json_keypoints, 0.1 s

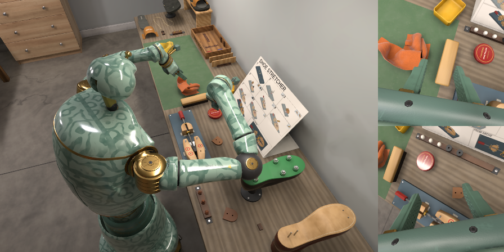R 535 -97 237, 36 29 -88, 32 -93 -18, 70. L 570 239 192, 56 -15 -81, -26 -97 0, 45. Base. Camera -30 -658 1015, 37 54 -75, 79 -61 -4
{"right": {"points": [491.3, -131.8, 343.4, 520.7, -54.8, 245.3, 549.0, -138.7, 229.2]}, "left": {"points": [502.5, 257.2, 290.0, 561.4, 207.9, 192.3, 578.4, 270.5, 192.5]}, "base": [0.0, 0.0, 0.000]}

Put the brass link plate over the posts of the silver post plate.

{"right": {"points": [500.4, -187.5, 356.3, 538.7, -112.7, 257.7, 553.6, -207.9, 239.9]}, "left": {"points": [502.6, 257.2, 290.0, 561.5, 208.1, 192.2, 578.5, 270.7, 192.5]}, "base": [0.1, -0.1, 0.000]}
